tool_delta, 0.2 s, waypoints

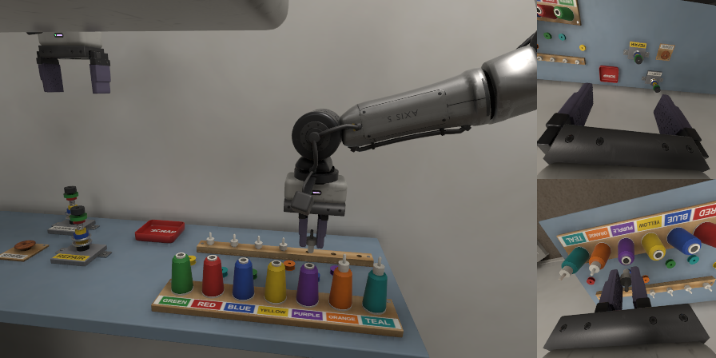R 78 242 508, 0 100 1, -99 -1 13, 17. L -365 10 653, 0 100 0, -98 0 20, 94. Base. Camera 378, 1 27 96, 100 -2 0

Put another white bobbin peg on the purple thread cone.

R504500508500500500494 L500500500 B500500500
